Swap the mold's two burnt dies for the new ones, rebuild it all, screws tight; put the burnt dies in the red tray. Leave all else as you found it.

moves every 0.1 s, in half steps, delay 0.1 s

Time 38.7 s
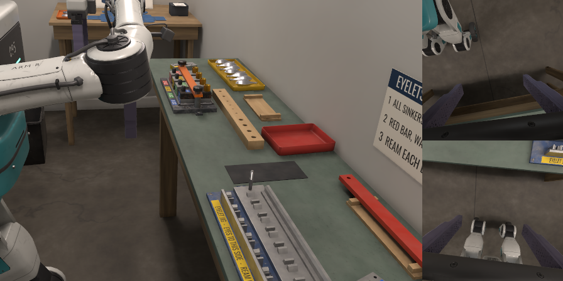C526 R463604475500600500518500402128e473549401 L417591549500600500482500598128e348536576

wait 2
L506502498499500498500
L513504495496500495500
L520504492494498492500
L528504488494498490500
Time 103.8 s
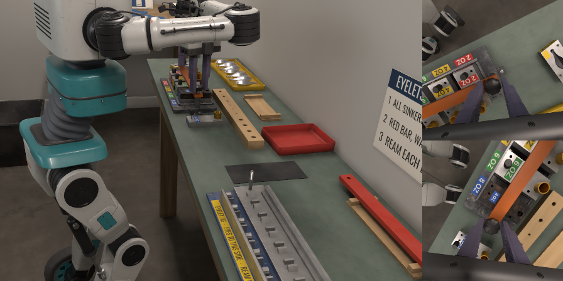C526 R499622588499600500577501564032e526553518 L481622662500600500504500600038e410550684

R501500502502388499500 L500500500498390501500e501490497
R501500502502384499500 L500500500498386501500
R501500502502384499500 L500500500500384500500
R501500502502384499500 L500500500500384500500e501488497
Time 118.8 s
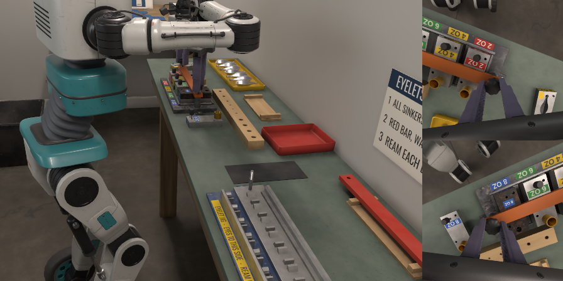C526 R499622588499600500520500598029e526558518 L481622662500600500426500567029e410548684

R503498501502390499500 L500500500500390500500
R503498501502390499500e499498498 L500500500500390500500e501488497
R503498501500388500500 L500500500500390500500
R503498501502388499500 L500500500500390500500
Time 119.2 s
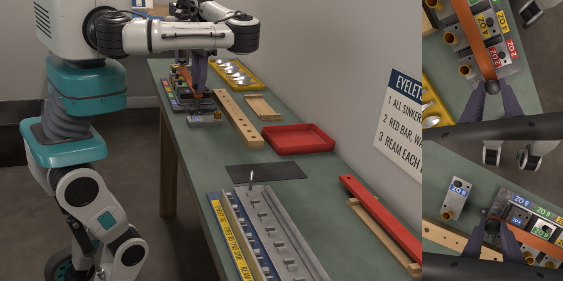C526 R499622588500600499439500579029e526559518 L482622662500600500401500489029e410546684

R503498501502390499500 L500500500500390500500e503490497
R502498499500390500500 L500500500500390500500
R503498501500388500500 L498500501500390500500
R503498501500388500500 L498500501500392500500e500486496
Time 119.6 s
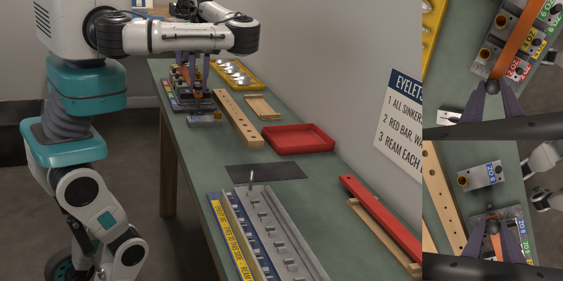C526 R499622588500600499400500506029e526560519 L482622662500600500443500418029e410544683

R503498501500390500500 L498500501500392500500
R503498501500390500500 L500500500500390500500
R503498501500388500500e501500497 L500500500500390500500
R504498500500388500500 L500500500500390500500
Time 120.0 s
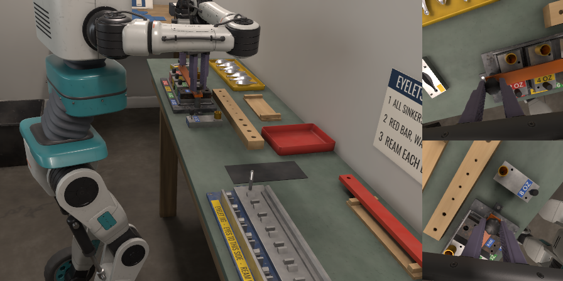C526 R499622588500600500430500428029e526561519 L482622662500600500523500403029e410542682

R503498501500390500500 L500500500500390500500
R503498501500390500500 L500500500500390500500
R503498501500388500500 L499500498500390500500e499484492
R503498501500388500500e499498503 L499500498500392500500
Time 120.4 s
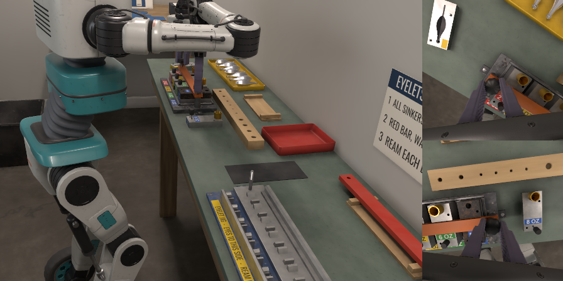C526 R499622588500600500508500400029e526562519 L482622662500600500588500452029e411539682

R503498501500390500500 L499500498500392500500
R503498501500390500500 L499496498500390500500
R500496500500388500500 L500494500500390500500
R500494500500388500500 L500492500500390500500
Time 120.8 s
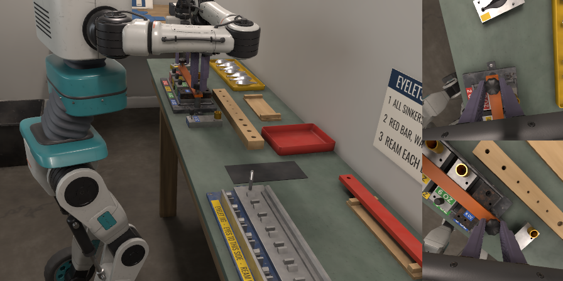C526 R500621589500600500581500441029e526562518 L481621662500600500594500534029e411536680

R500492500500392500500 L500492500500394500500e502476488
R502494499500428500500 L500496500500428500500
R502498499501472497500
L500500500500496500500
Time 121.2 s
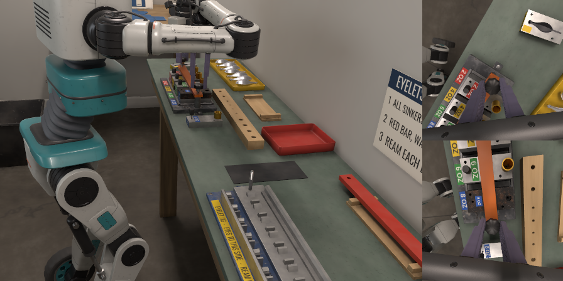C526 R500620589499600500600501501029e526562519 L481620662500600500556500583029e411532678

R500500500500500500500
hold
R500498500 L500498500
R500480500 L500480500
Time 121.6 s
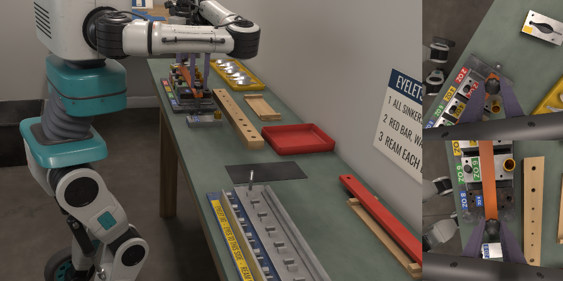C526 R500620589500600500600500502029e526562519 L481620662500600500556500583029e411532678

R500456500 L498458501
R508454510500506500500 L481454497500506500500
R521466519500516500500 L459464495500516500500
R532480530500548500500e496478517 L439478493501548502500
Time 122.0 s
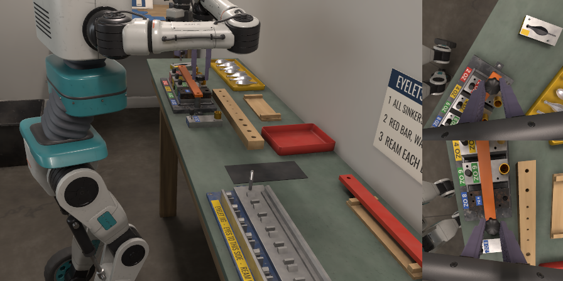C526 R501612590500600500600500498029e526559520 L479612661500600500559500581029e408529678

R537490537500584500500 L424488490499584503500
R541496541500596500500 L411494489498602501500
R544498542499594498500 L400496488498604501500
R543500541501596497500 L408498488501590502500e417524515
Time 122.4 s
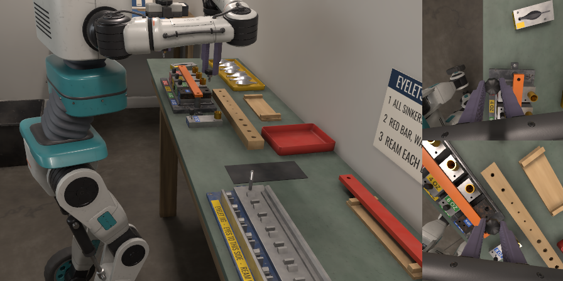C526 R510610598499600500581500441029e525555525 L461610659501600500595499530029e392532683

R542504539501600497500 L427500491501572502500e436520507
R541512537502590499500 L456500494499542503500
R538518534502572499500 L486502497499514503500
R530530526502542499500
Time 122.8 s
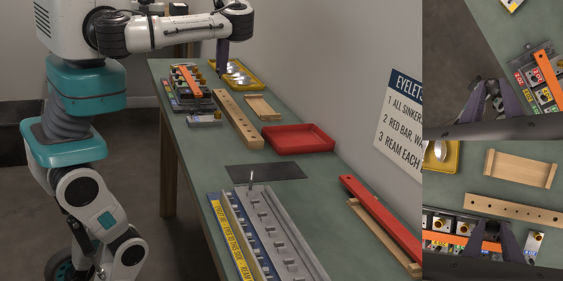C526 R519611607500600500523500403029e523554532 L447609658500600500599500486029e377537685

R520538518500516500500 L502500499500500500500
R508528510
R502510504
R500500500502498499500
